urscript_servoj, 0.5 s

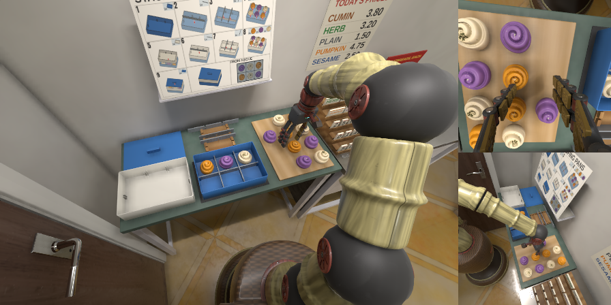R joints 12 11 27 89 5 55 -37, 582 -97 99, -3 7 -100, -37 92 8, 69. Torso joints 58. Base. Camera 49 188 769, 57 -2 -82, -3 -100 0
servoj([0.2078, 0.1867, 0.4650, 1.5591, 0.0814, 0.9677, -0.6389])
rq_move(122)
set_torso([0.058])
set_base([0.000, 0.000, 0.0000])

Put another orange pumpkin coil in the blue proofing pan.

servoj([0.2747, 0.2317, 0.4677, 1.5230, 0.0772, 0.9444, -0.5771])
